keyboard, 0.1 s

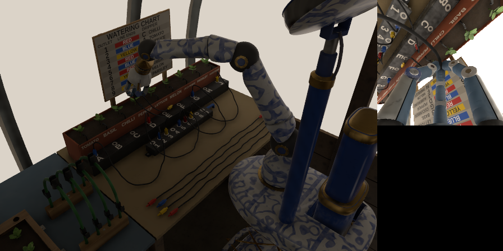R -227 743 1163, -33 89 31, -80 -44 40, 4, tips 0 -7 148, 9 6 148, -9 6 149. Base. Camera 1037, -1 62 79, 100 1 0

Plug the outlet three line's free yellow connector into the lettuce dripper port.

> d8 r11 w8 e2 j1 x4
